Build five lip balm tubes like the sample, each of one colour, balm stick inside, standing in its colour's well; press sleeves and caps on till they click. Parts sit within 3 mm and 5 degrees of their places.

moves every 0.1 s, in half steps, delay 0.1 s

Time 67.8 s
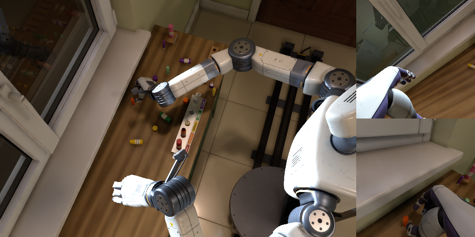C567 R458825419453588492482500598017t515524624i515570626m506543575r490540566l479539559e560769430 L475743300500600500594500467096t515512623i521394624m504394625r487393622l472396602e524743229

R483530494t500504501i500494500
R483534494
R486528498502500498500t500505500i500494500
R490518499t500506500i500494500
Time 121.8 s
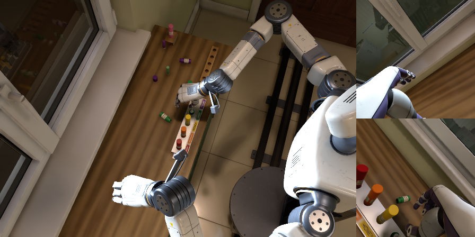C567 R508822405489599505401489495020t515522624i515572625m506543574r490540566l479539560e593756462 L475743300500600500594500467096t515512623i521394624m504394625r487393622l472396602e524743229

R464512489525448505500e468474484
R464516489525448505500
R464516489525450505500
R464518489525450505500
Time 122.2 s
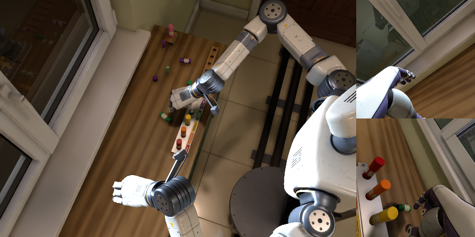C567 R501824403482597517409490460021t515521624i515572625m506543575r490540566l479539560e587751459 L475743300500600500594500467096t515512623i521394624m504394625r487393622l472396602e524743229

R464522489525452505500
R466526490523456505500
R471528492517464504500
R479528495512476502500
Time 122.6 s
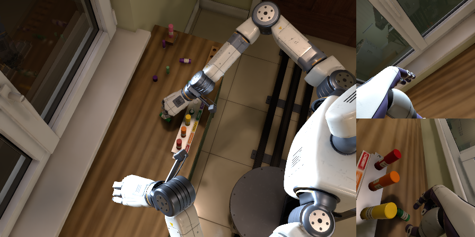C567 R493828401472593526427497432021t515521624i515572625m506543575r490540566l479539560e579747454 L475743300500600500594500467096t515512623i521394624m504394625r487393622l472396602e524743229

R487522496506486501500
hold
R500504500
hold
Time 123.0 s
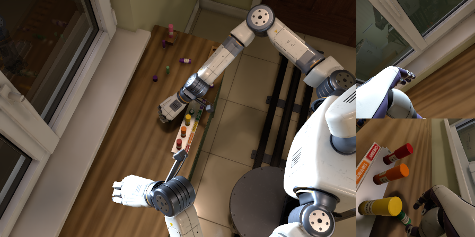C567 R490833400468591527436500424021t515521624i515572625m506543575r490540566l479539560e575747451 L475743300500600500594500467096t515512623i521394624m504394625r487393622l472396602e524743229

hold
R500516500e496508497
R498534500e494526497
R498546500502502500500e496536497 Le500500500
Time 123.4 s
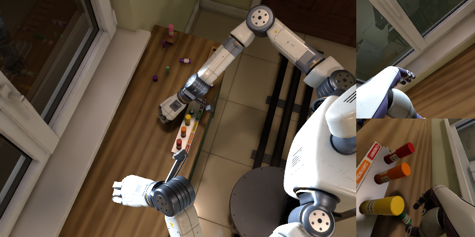C567 R490834400468591527435500424021t515521624i515572625m506543575r490540566l479539560e575747451 L475743300500600500594500467096t515512623i521394624m504394625r487393622l472396602e524743229

R498540502t500505500i499495500e496534497
R500528500e498522498 Le500498500
R500516500i500495500
Rt500503500i500494500
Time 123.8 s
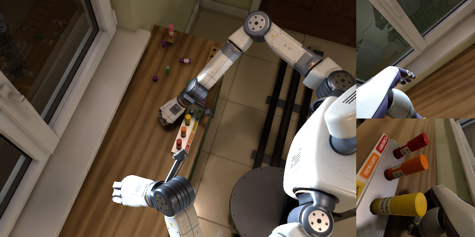C567 R490841400468591528435501424015t515525624i515568626m506543574r490540566l479539560e574753450 L475743300500600500594500467096t515512623i521394624m504394625r487393622l472396602e524743230

Rt500503500i500494500
Rt500503500i500494500
Rt500504500i501494500
Rt500504500i501493499
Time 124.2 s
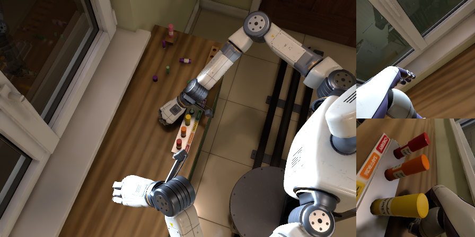C567 R490842400468591528435500424010t515528624i515562626m506543574r490540566l479539560e574754450 L475743300500600500594500467096t515512623i521394624m504394625r487393622l472396602e524743229

R502494502498500498500t500502499i501495498
R504482503493500495500t501510497i502488496m500500498r500500498l500500498
R504474503489502491500t501515496i502486495m500500497r500500497l501500497
R506478503489502489500t501510498i501493498m500500497
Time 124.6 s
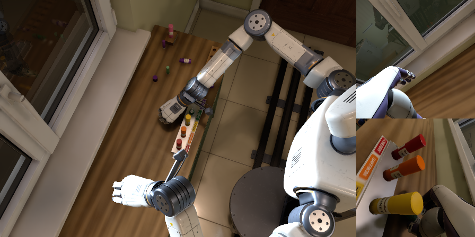C567 R491840401470592525435500424008t515528624i516559625m506543574r490540565l479539558e574752450 L475743300500600500594500467096t515512623i521394624m504394625r487393622l472396602e524743229

R506486501489502489500m500500497r500500497l501501497
R506488501489502489500m500500497r500500497e483442478
R506488503489502489500m500500497l500500498e480438472
R506486503489502491500m500500497r500500497l500500498e482442472
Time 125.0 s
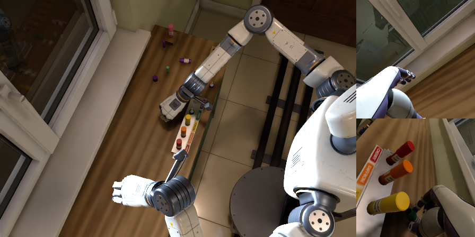C567 R492837401478596518434498425008t515529624i516560625m507544569r490540561l479540555e571739446 L475743300500600500594500467096t515512623i521394624m504394625r487393622l472396602e524743229

R504486503487506490500e504492503
R507484507480506484500m500500497r500501497l500501498
R513482510475506477500
R518480516468506474500m500500497r500501498l500501498
